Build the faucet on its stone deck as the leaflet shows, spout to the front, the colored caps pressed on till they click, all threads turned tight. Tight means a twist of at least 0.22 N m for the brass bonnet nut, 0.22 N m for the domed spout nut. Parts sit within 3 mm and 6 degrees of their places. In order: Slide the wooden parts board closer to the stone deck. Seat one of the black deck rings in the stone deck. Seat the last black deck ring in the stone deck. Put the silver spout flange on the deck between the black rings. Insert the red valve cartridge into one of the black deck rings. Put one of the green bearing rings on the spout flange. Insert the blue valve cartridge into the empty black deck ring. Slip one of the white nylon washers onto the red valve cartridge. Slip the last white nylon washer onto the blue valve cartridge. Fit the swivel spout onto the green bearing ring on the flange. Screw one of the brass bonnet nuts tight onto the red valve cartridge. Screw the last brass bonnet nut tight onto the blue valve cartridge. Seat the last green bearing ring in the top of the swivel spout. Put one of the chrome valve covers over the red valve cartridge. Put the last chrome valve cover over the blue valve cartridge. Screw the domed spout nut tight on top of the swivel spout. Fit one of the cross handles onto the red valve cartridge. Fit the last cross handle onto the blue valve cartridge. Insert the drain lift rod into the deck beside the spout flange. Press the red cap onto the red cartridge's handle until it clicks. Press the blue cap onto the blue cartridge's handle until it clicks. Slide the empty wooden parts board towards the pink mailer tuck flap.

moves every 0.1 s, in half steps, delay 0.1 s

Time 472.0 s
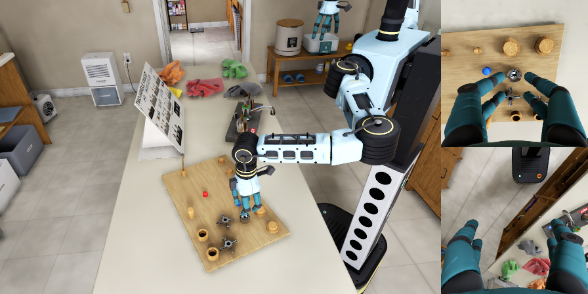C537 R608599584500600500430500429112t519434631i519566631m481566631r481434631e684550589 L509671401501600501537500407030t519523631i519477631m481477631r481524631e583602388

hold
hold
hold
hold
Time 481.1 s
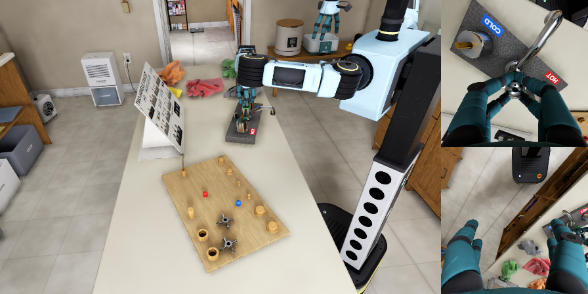C537 R608599584500600500430500429112t519434631i519566631m481566631r481434631e684551589 L518660545500600500543500410000t520506630i519492629m481488630r481513631e517591470

L502494499
L502488499
L502484499
L500482497
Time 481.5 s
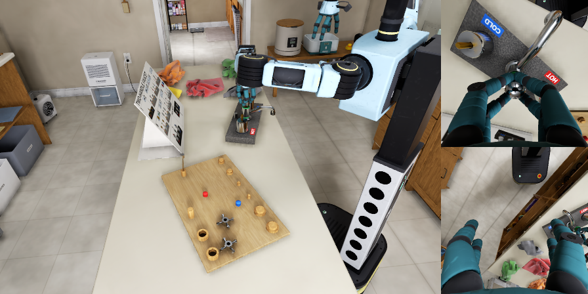C537 R608599584500600500430500429112t519434631i519566631m481566631r481434631e684551589 L518659545500600500543500410000t520506630i519492629m481488630r481513631e517591470

L502486496
L503490497
hold
hold
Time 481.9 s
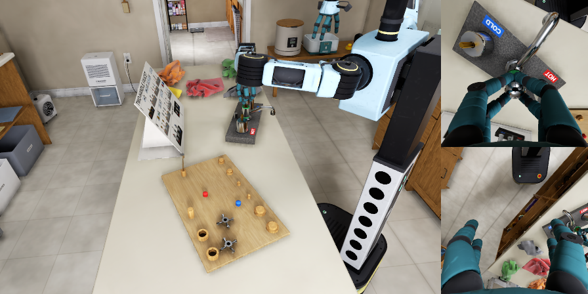C537 R608599584500600500430500429112t519434631i519566631m481566631r481434631e684551589 L518657545500600500543500410000t520506630i519492630m481488630r481513631e517591469

hold
hold
L502504499
L502512499
L502520499e501504507
